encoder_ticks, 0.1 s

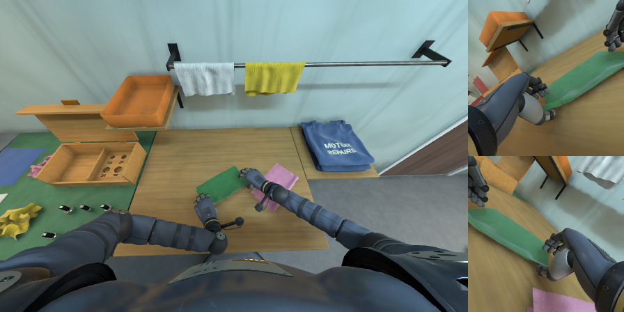R joints 10 33 -53 87 0 -4 36, 478 -71 829, 34 35 -87, 70 52 48, 37, tips 15 21 124, 21 73 125, 4 73 125, -13 74 122, -28 75 109. L joints 32 21 -110 96 -29 -106 129, 373 102 830, 47 13 -87, -79 -38 -48, 38, tips 15 -20 124, 21 -73 125, 4 -73 126, -13 -74 121, -28 -76 109. Torso joints 853. Base. Head -3 54. Camera 123 -4 1554, 58 -3 -81, -5 -100 0
2167,2426,1451,3040,2047,2007,2455,37,15,21,124,21,73,125,4,73,125,-13,74,122,-28,75,109,2414,2291,802,3144,1716,839,3513,38,15,-20,124,21,-73,125,4,-73,126,-13,-74,121,-28,-76,109,853,0,0,2048,2016,2668

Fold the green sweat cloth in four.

2137,2450,1467,3087,2044,1989,2454,37,15,21,124,21,72,125,4,73,125,-12,73,121,-28,75,109,2418,2288,785,3178,1722,817,3503,43,15,-17,124,21,-76,125,4,-76,126,-13,-77,121,-28,-77,109,853,0,0,2048,2017,2668
